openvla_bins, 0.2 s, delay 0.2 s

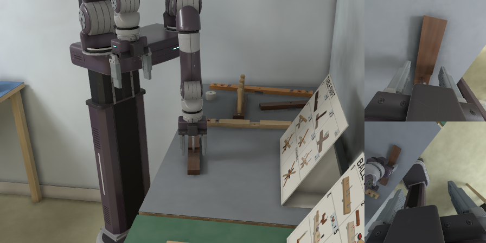R -145 -125 1265, 4 91 41, -77 29 -57, 94. L 38 101 1476, 4 91 41, -100 2 4, 62. Base. Camera 739, -4 -91 -41

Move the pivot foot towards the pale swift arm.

128 128 128 128 128 128 255 128 133 130 128 128 128 168 128 128 128
